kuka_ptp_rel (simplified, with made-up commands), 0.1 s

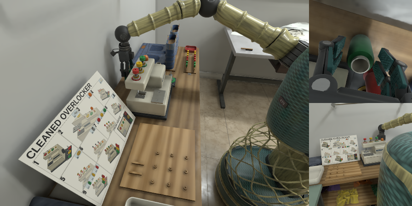R joints 116 26 40 60 -49 -73 26, 965 -319 77, 0 0 -100, -16 -99 0, 68. Torso joints 469. Base. Camera 750 582 617, 4 -75 -66, -100 -5 0

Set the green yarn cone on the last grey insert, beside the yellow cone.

PTP_REL {A1 -0.05, A2 0.02, A3 0.00, A4 -0.05, A5 0.02, A6 0.01, A7 -0.06}
GRIP(43.2)
